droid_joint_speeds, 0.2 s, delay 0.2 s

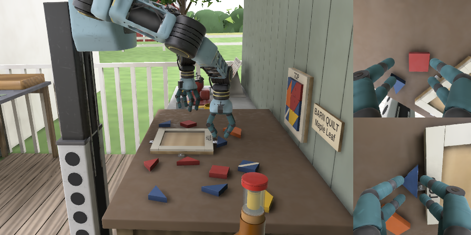R joints 68 10 -108 73 -106 64 76, 440 -12 49, 0 0 -100, -100 9 0, 25, tips 18 -21 131, 19 21 131, -19 21 131, -19 -20 131. L joints 80 63 -126 125 -124 58 24, 307 239 86, 0 0 -100, 64 -76 0, 58, tips 19 37 131, 19 -37 131, -19 -37 131, -19 37 131. Torso joints 895. Base. Camera 365 -1114 446, -8 95 -29, 100 7 -3

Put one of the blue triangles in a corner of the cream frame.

[-0.11, 0.11, 0.12, -0.09, 0.19, -0.15, -0.29, 0.77, 0.000, 0.000, 0.000, 0.000, 0.000, 0.000, 0.000, 0.000, 0.000, 0.000, 0.000, 0.000, 0.00, 0.00, 0.00, 0.00, 0.00, 0.00, 0.00, 0.48, 0.000, 0.000, 0.000, 0.000, 0.000, 0.000, 0.000, 0.000, 0.000, 0.000, 0.000, 0.000, 0.000, 0.000, 0.000, 0.00]
